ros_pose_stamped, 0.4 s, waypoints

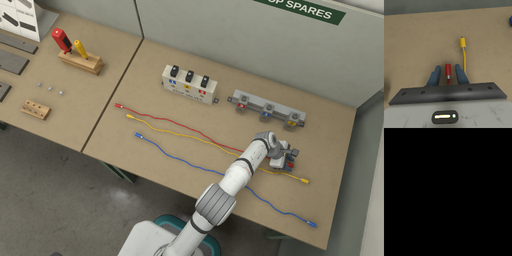R 644 -266 17, 9 -65 -75, -99 -15 1, 36. Camera 185 -40 1250, 31 17 -93, 46 -89 0
pose: {position: {x: 0.6437, y: -0.2659, z: 0.0165}, orientation: {x: 0.709, y: -0.611, z: 0.265, w: 0.232}}
gripper: {position: 0.0362}

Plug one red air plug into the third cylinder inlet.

pose: {position: {x: 0.6428, y: -0.2588, z: 0.0163}, orientation: {x: 0.703, y: -0.619, z: 0.257, w: 0.238}}
gripper: {position: 0.0302}
